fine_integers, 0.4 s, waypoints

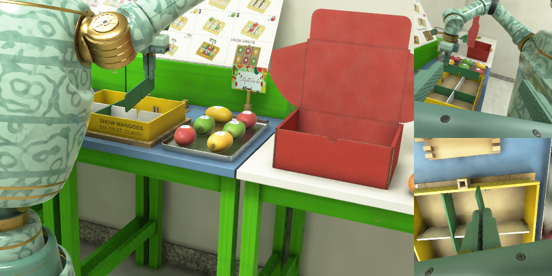R 505 -181 921, 7 0 -100, 0 -100 0, 3. L 346 195 1117, 2 -100 -7, -100 -1 0, 110. Base. Camera -1081 -784 1334, 91 24 -34, 27 -96 4
50472,-18093,92144,31381,-32,1074,296,34595,19502,111719,12708,-12538,11875,11000,0,0,0

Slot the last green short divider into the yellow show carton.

49175,-18927,92088,31304,-2090,1027,22,34627,19529,111697,12706,-12535,11876,11000,0,0,0
